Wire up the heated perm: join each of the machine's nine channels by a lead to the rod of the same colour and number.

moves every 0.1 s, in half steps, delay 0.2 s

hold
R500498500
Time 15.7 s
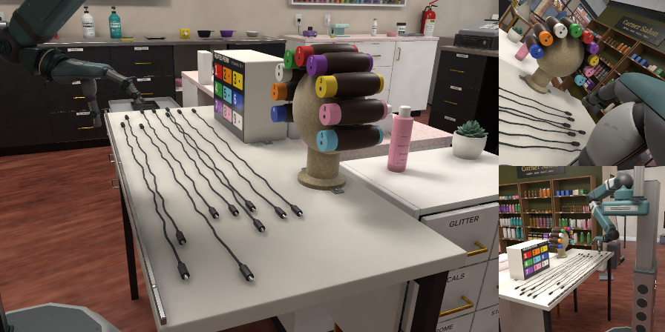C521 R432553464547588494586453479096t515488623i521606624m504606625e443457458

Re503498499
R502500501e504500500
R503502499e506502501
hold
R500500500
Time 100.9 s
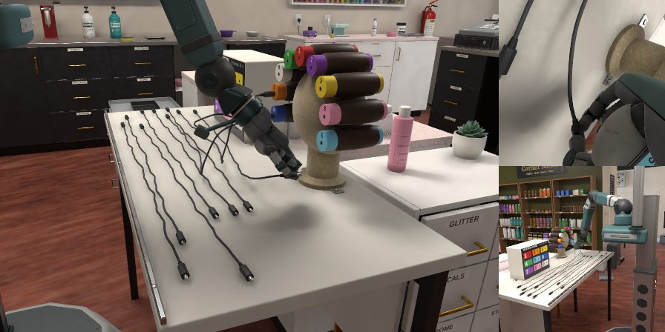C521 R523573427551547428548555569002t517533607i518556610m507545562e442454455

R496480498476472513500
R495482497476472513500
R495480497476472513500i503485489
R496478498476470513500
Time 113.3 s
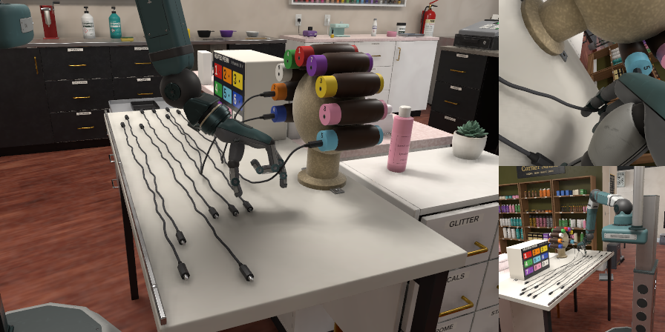C521 R507585433520591465598483512049t515503625i515591625m506544574e442455452

R504514502
R507506503m500500501
R511500505500498500500
R514500507
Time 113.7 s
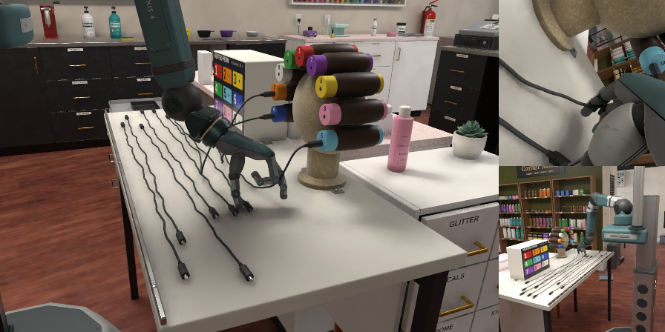C521 R509587433520591465598483512049t515503625i515591625m506544574e442459452

R518500508500498500500
R522500510500496500500
R524498511i501500500
R522500510
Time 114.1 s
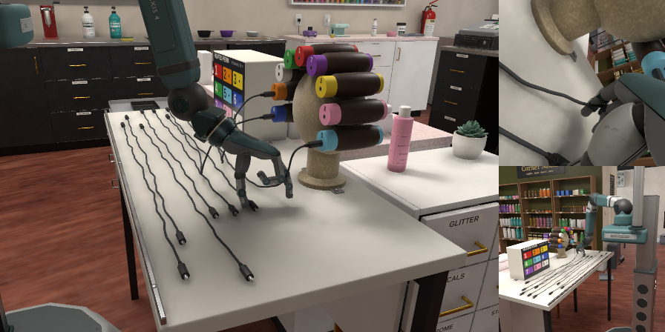C521 R512587434521591465598483514049t515503625i515591625m506543574e443460453

R523500508500498500500
R523500508500498500500
R514496507
R505494504
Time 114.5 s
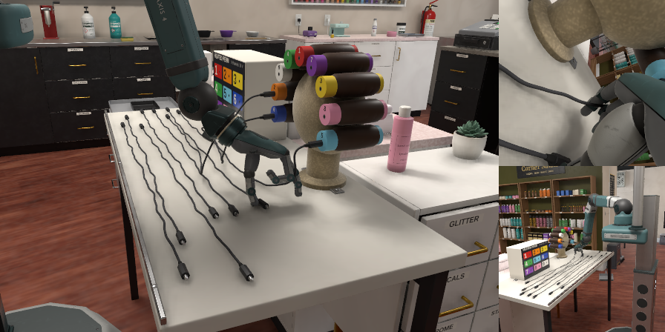C521 R517587436521591466597483516049t515503625i516591625m506543574e444462454

R497486501i500499501
R495474497i499499501
R493462497
R495456497i499498500
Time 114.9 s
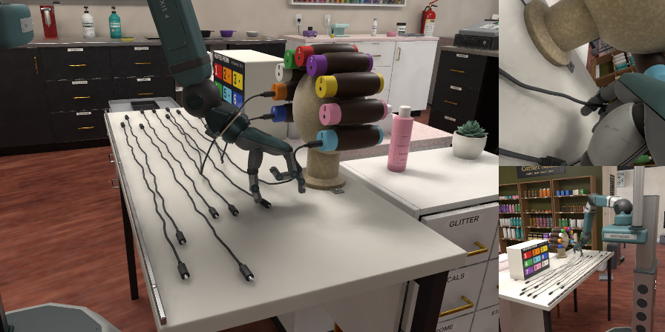C521 R517584436521591466597483516049t515503625i516592626m506543574e443459454

R496470498
hold
R501498498
hold
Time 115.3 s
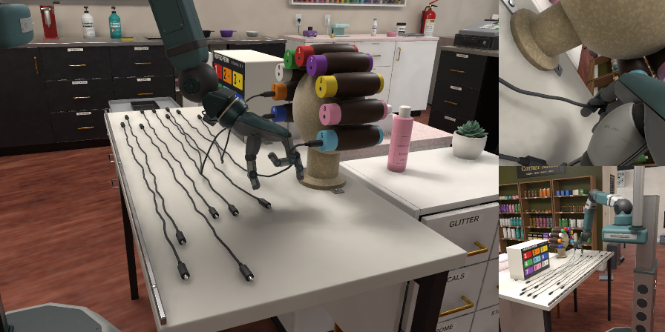C521 R516579436521591465597483516049t515503625i515590626m506543574e442453455

Ri500500499
hold
R498500499498498499500t500503497i500494492
R496500498494494499500t501509490i501488482
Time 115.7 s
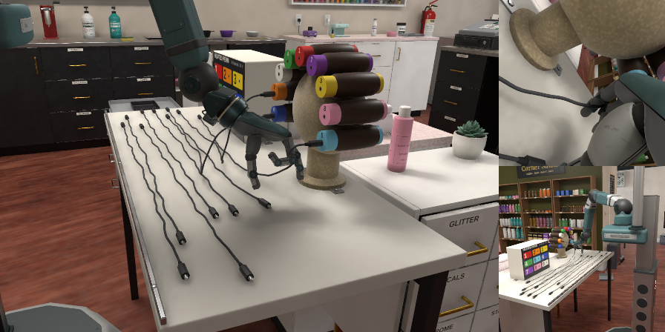C521 R516578436521591465597483516048t515503625i515590625m506544575e442453454

R493498497487490500500t501512483i501489484
R490498498480486500500t500509485i501491490
R486498496476482500500t500509490i501491497
R485498495473480501500t500510496i500494499
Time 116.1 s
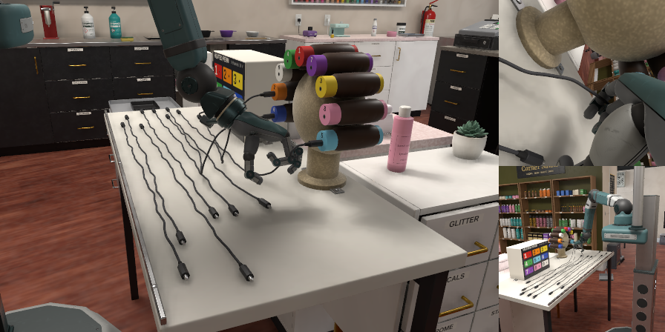C521 R515578435524588459596485523029t517516610i516576608m506544575e442453454

R486500493473480501500t500506499i500495500
R487506494475482502500t500502500i500496500
R489516495478484501500
R490528498480488500500t501500500
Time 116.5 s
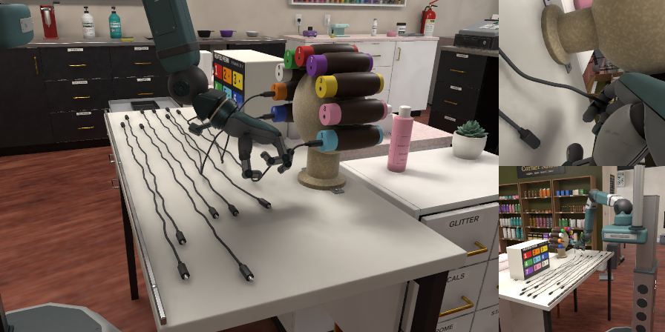C521 R512578434530580447592491538018t516523606i517570608m506543574e442453454

R492536498487492500500t501503500i500498500
R495534497493496501500i500499500
R498526499t500503499i501495499m500500499
Rt500502500i500499500m500501500
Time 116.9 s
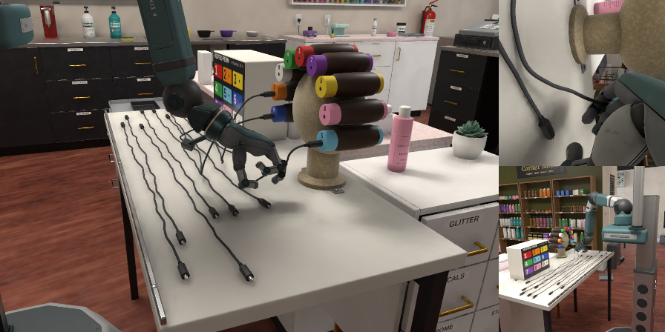C521 R511584433533574441589496545015t517525607i517568608m506543574e443459454

Rt500503499i501496498m500500499
Rt500501500i500501500m500500501
hold
R500508500t500499501
R500520500498498499500
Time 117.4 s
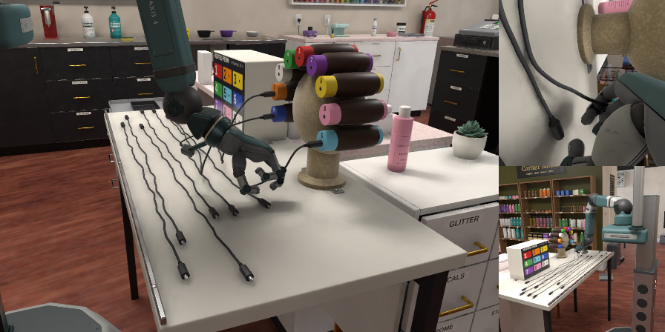C521 R511585433533574442589496545012t517528606i517567607m506543574e443461454

R499530502
R497536501
R499532502
R500524500
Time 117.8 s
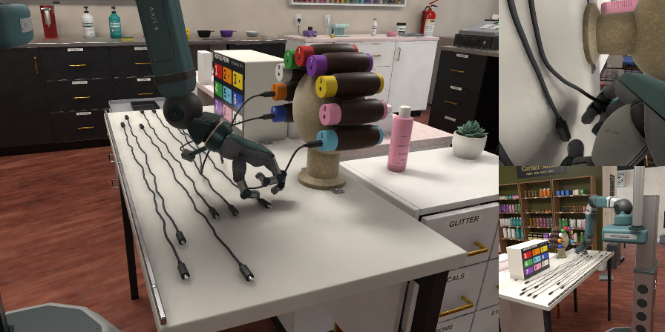C521 R511589433534574441589496546013t517527607i517568608m506543575e444466454

R500514500m499500500
hold
Ri499499501
Rt502504501i500495501
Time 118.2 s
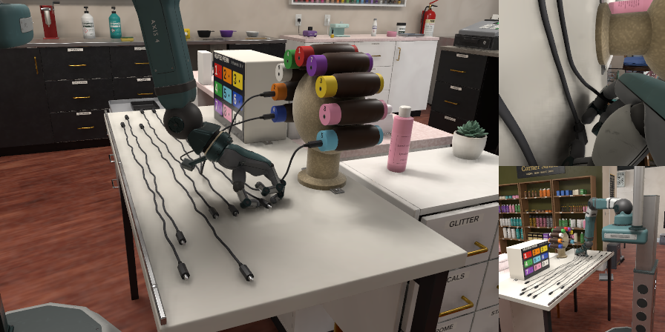C521 R511593433534573441589495546013t516528606i517568608m506543575e444468454

Ri501495500
Ri501494500m501500500
Ri501494499
hold
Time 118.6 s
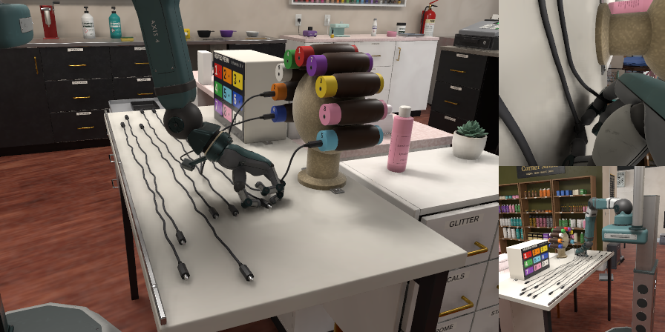C521 R511593433534573441589495546009t516530606i517565608m506543574e444468454

Rt501498500i500495500
Rt501497500i500495500
hold
Rt502508497i502492496m500501499
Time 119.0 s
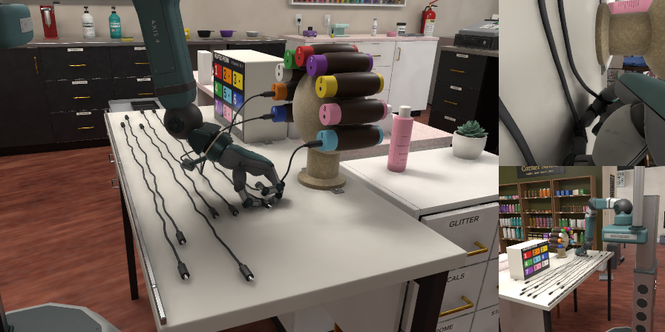C521 R511593433534573441589495546007t516530606i518562608m507543574e444468454

Rt503518492i504484490m500500497
Rt504525487i505478485m500500497
Rm500500497
R498504499t504522487i505479486m500500497
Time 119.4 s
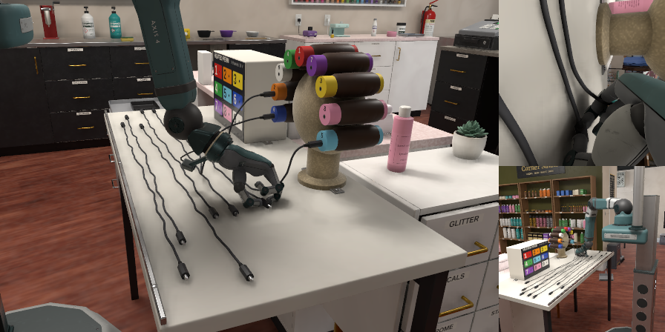C521 R511593433534573441589495546002t517534605i518559606m507543571e444468454

R498500499t504522487m500500497
R501492498t504522486i505477485m500500497
R501480498t503523485i505477484m500500497
R501468498t503524484i505476483m500500497
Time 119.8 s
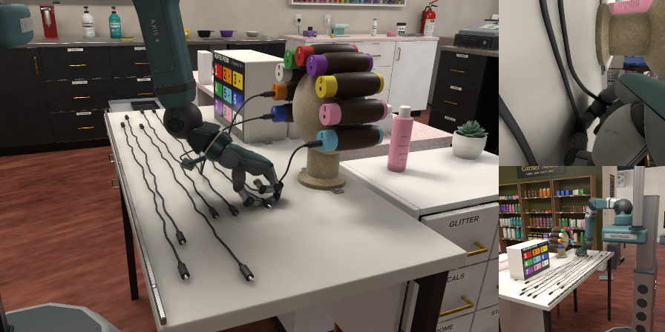C521 R511592433534574441589496546001t518535606i518559608m507543568e444468454

R498460499500500500500t502521485i505479485m499500497
R500464500t501518488i503482488m500500497
R501470498t501514491i503485491m500500497
R501480498t500512493i502487493m500501498
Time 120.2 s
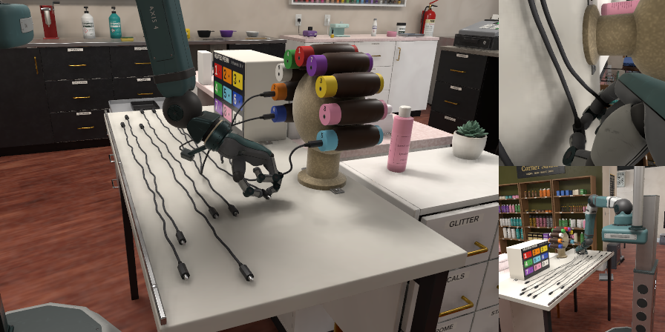C521 R511585433534574441589496546000t519535607i519558609m507543563e443461454

Rm500502499
hold
hold
hold
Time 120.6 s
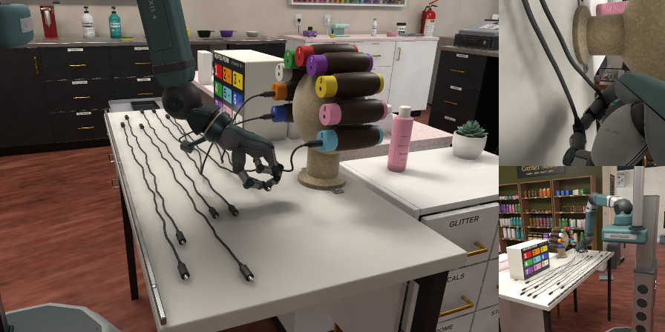C521 R511583433534574441589496546001t518535607i518558609m507545562e443459454

R487498494495498502500
R472498489489494506500
R455498483481490511500
R444498478475486515500
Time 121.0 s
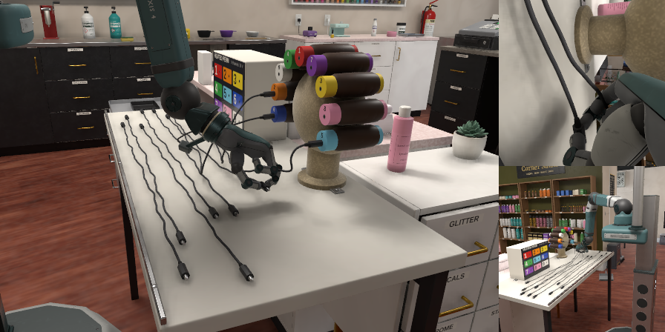C521 R508583432534572439588499548002t518535607i518558609m507545562e443458454

R441492475472482518500
R445482476472480518500
R455470479472480518500
R466458484472478518500
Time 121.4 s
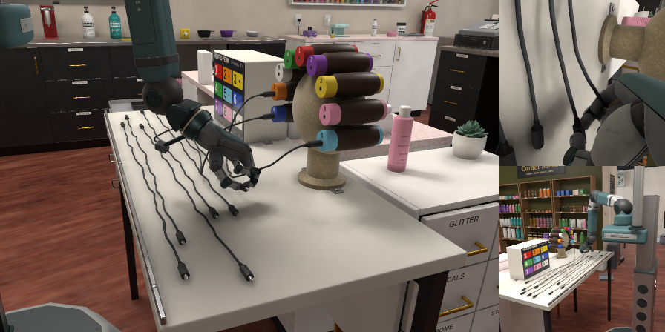C521 R497580428534564431581518556002t518535607i518558609m507545562e441452451

R479448488472476518500i503487492m500500501
R486440491474476517500
R493434492474476517500
R494432493474474517500
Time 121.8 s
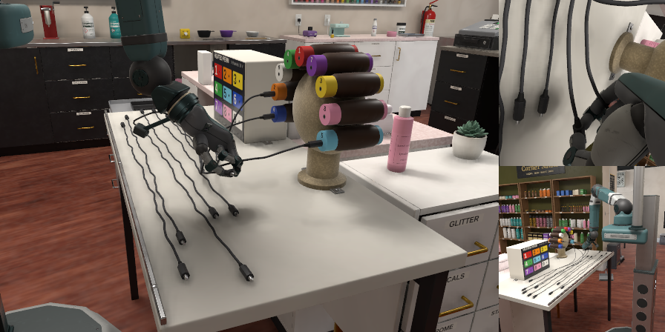C521 R492570425539554425567539563002t518535607i518558609m507545562e436441451

R496432494474474517500
R498434495476474518500
R505442494476472518500
R513452495477472516500
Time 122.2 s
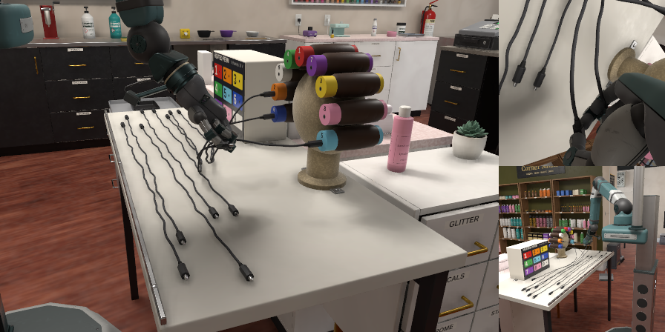C521 R492554424548545425547560566002t518535607i518558609m507545563e430429453

R528462498478472514500
R537472502480470515500
R545482503480470515500
R553490505480468515500
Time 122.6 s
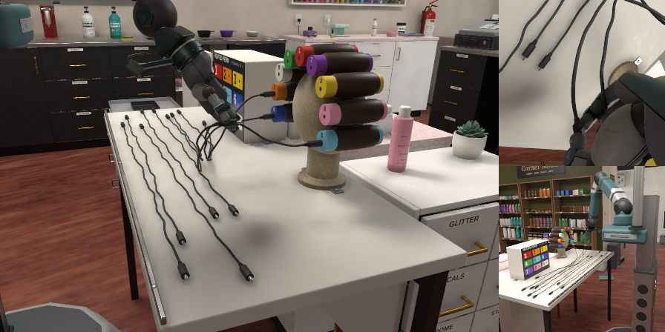C521 R497547423557540429528572563002t518535607i518558609m507545563e426423454

R559496506481468513500t501515491i503484490
R562498505481468513500t502518489i504482488
R562498505481468513500t502520487i504480486
R560500508481468513500t502522485i504478484
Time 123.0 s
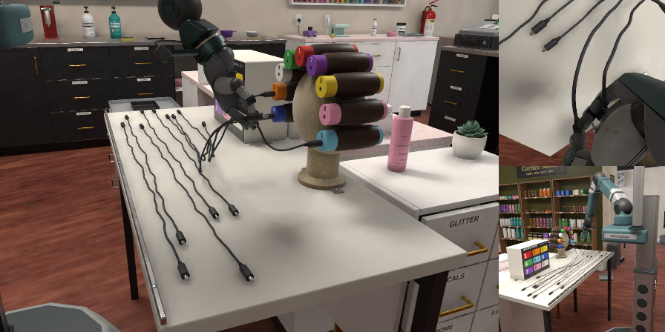C521 R510546425570537439504583555001t518535607i519558609m507545563e429426455

R558500512483470512500t502524483i505477482
R554502512484472510500
R551502513488474507500t502520487i504480486m500501499
R549504514490480507500t501517490i503483489m500501498
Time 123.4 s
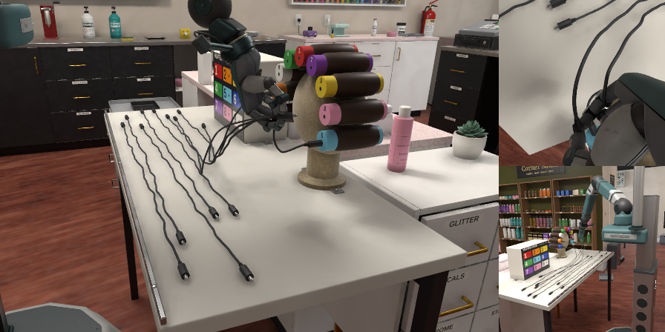C521 R522546427579537450486589544001t519535607i519558609m507545563e433431456

R542506515494486504500t500513493i502487492
R530504512497492501500
R514502507m500499501
R505500503
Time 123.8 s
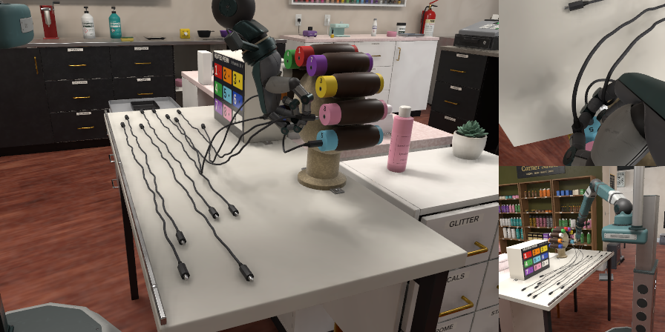C521 R530547429582537456481590539000t516536606i526556609m507546561e436436457

hold
hold
hold
hold
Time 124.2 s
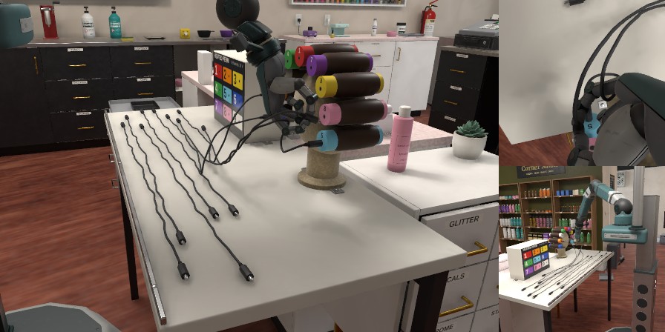C521 R531547430582537456481590539000t515537606i526556609m507545562e436437458

hold
R499500502498498495500
R499502502496498489500
R498502504495498482500
R497502505495498478500
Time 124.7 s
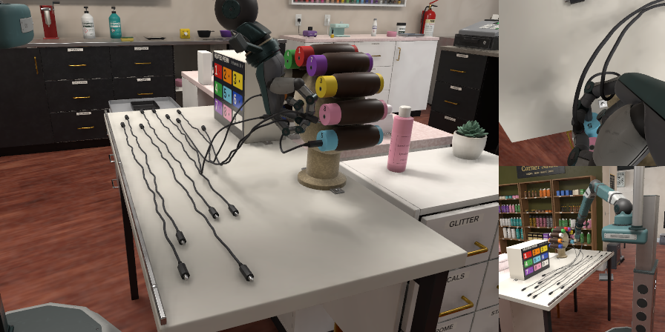C521 R531547430584533456484591538000t515537606i526556609m507545562e436437458

R497502505495498478500
R497502505495498478500
R497502505493498477500
R497502505494498475500
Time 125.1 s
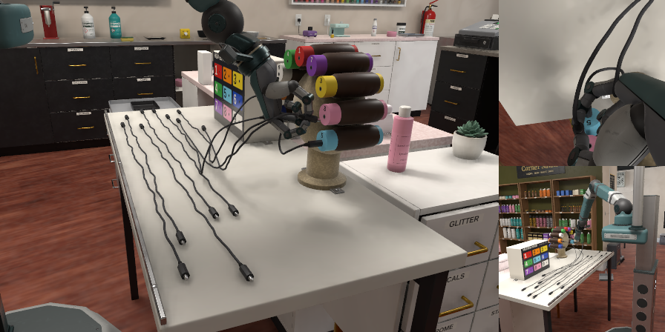C521 R530547431588516456499594533000t515537606i526556609m507545562e436438458

R497502505493498477500
R500504504493498477500
R500504504495498478500
R500502504495498478500
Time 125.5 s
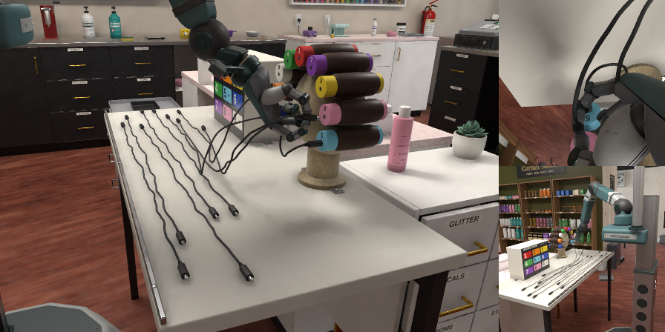C521 R530547432590499457515595529000t515537606i526556609m507545562e438441458

R500502504495498482500
R498502504497498488500
hold
hold
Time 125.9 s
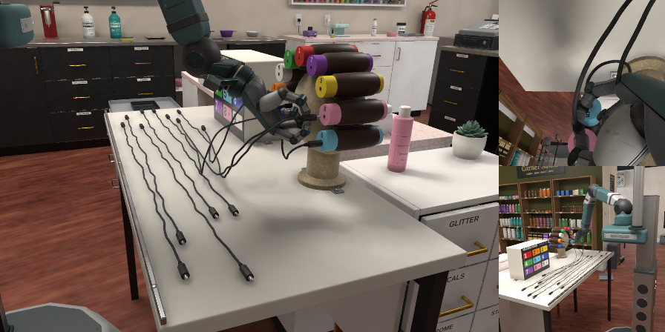C521 R530547433590488458525593526000t515537606i526556609m507545562e440445458

hold
R503500499496498500500
R504502500492496498500
R504502500490496498500
R504502500492496498500
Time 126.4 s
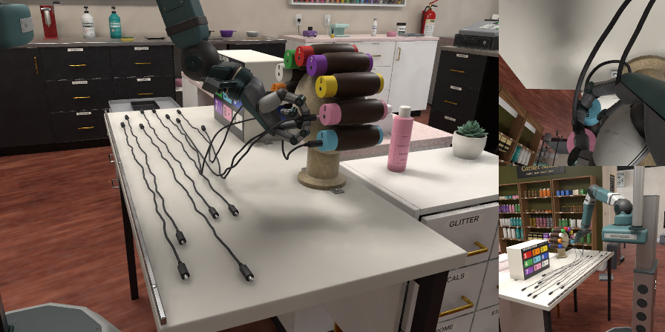C521 R530547433590486460525594524000t515537606i526556609m507545562e440446458

R506500501
R508500502
R509500504502500501500
R509500504
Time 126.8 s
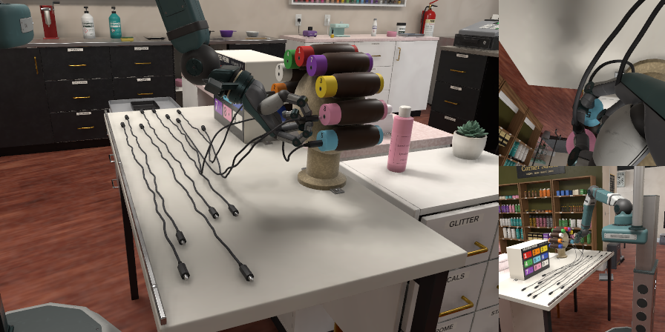C521 R532547433591484462525594521000t515537606i526556609m507545562e441447458

R511500505502500501500
R514500504503500504500t504512493i494488492
R512500503500498509500t504515492i495486491
R510500502497496516500t505517490i496484489
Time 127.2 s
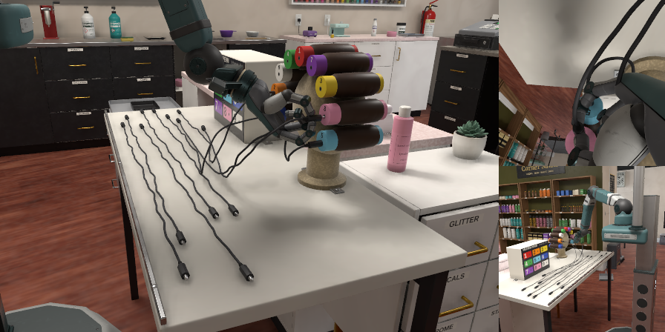C521 R533547433591486462524594523000t515537606i526556608m507545562e441447458

R507498503496494522500t505519488i498480486
R507494503495494524500t506522485i503476481
R507494503498494523500t505525483i505474479
R509496504497494521500
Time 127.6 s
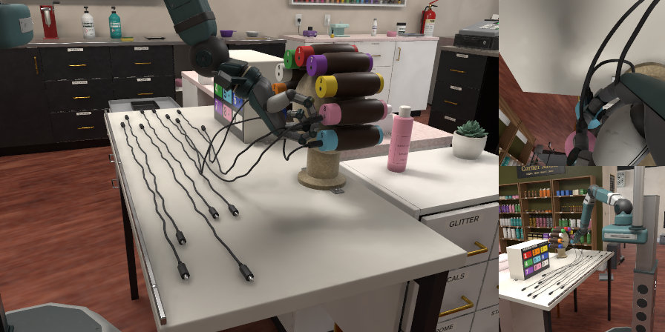C521 R534548433593497464511597522000t516536606i519559610m507545562e439444458

R507498503498496514500
hold
R507500503
hold
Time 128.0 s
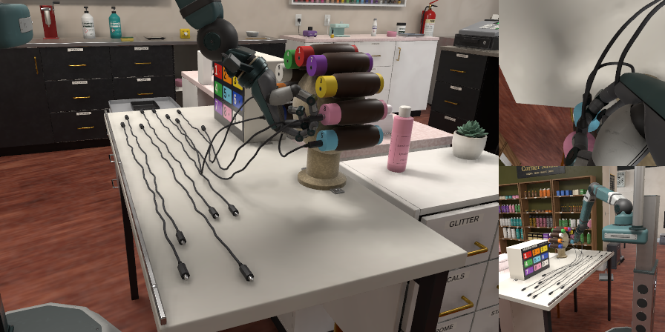C521 R534548434594508466499598520001t516536606i519559610m507545562e438441459

hold
hold
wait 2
R509498504494494504500
R512498503487488505500
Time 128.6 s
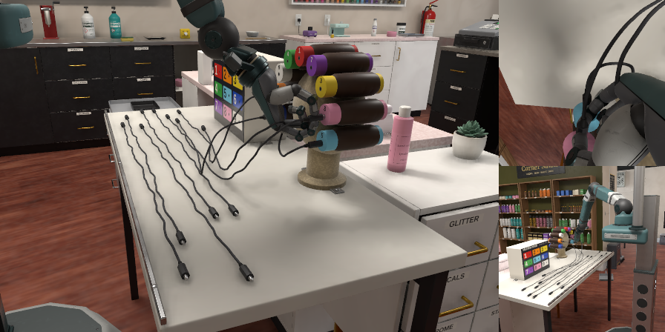C521 R534548434594508467499598520001t516536606i519559610m507545562e438441459

R514496502489490506500
R516496503494494504500
R518496504
R520496505
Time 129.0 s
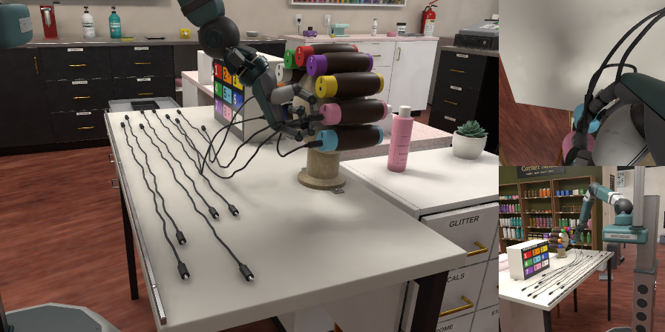C521 R534548434595510471494599514001t517536606i519559610m507545562e438441458

R522496506
R523496507498498499500
hold
hold
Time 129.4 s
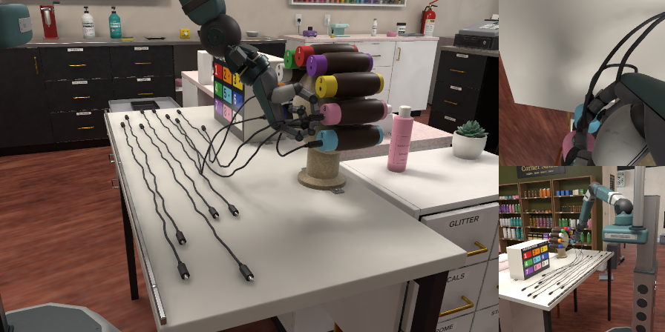C521 R535548434595510472494599514001t516536606i519559610m507545562e438441459

hold
R507498503500500500500
R502500501t505525483m500500501
Rt503518488i503480485m500499503
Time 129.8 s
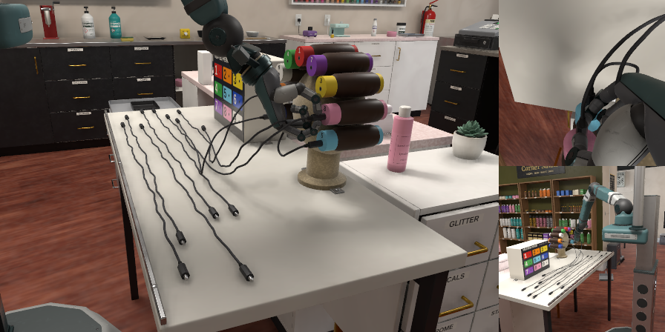C521 R535548434595511472493599513001t517536606i519559610m507545562e438441459

Rt502505497i501494494m500498507
Rt501494501i499505497m500499507
Rt501492502i499507498m499500507
Rt500491503i498508500m499501508
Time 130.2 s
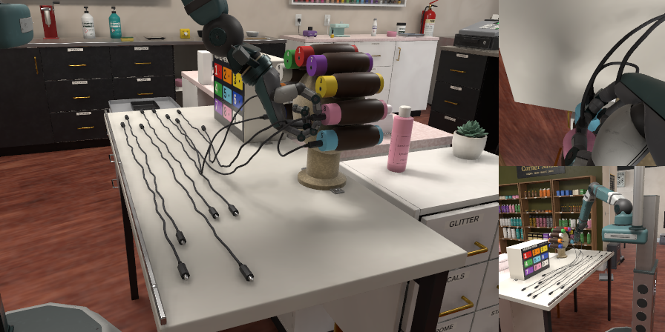C521 R535548434595510472493599513001t518535606i519559608m507543568e438441459

R499500497t500496500i498506500m499501508
Rt500500499
R498500499
R495500506i499500500m500500501
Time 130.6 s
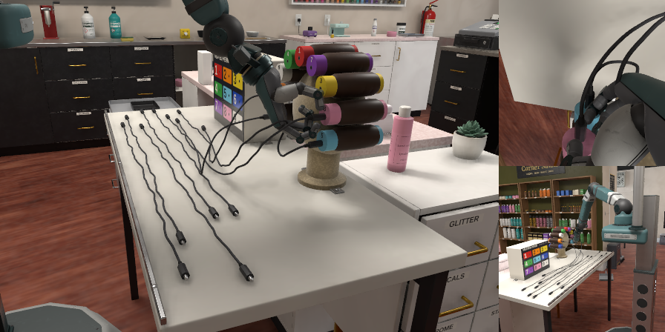C521 R535548434595510472493599513012t518528607i517568607m506544577e438441459

R490496513i499499500
R481490517500498500500
R469482519i500498500
R451470510i500498500m501500499
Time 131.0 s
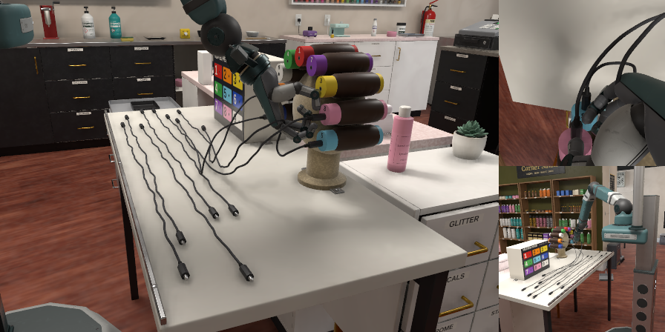C521 R533546437596510473493599513012t518529607i517568608m506544578e438439459

R435456498501504498500i500497500
R432454490508512497500m501500498
R439460489517520497500t499493500i498506500m500500498
R456474495524524496500t498484505i496520507m500500498
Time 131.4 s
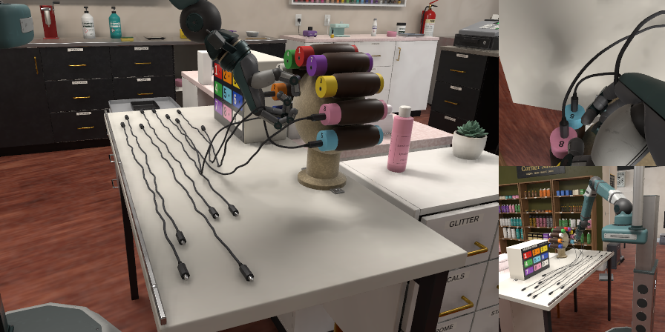C521 R521539437595510470495599516010t518529607i517565608m507544576e431428460

R471484500527526495500t498481513i496533517m500500498
R477488502529526494500t500480516i498529515
R472488507530526497500t499488512i500515507m499500499
R471490511530526497500t501495505i501502501
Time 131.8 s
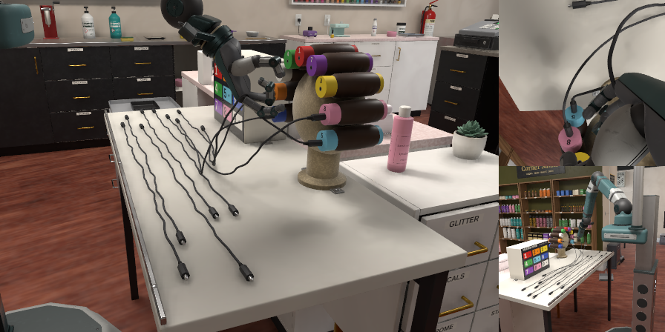C521 R515535435589512456504594533045t516510619i514595625m507544574e427423460

R477492511530526497500t500500501i501497501
R479498512532526497500t500499501i500497501
R478498514532526497500t499498500i499497500
R480500515530526497500i498497500
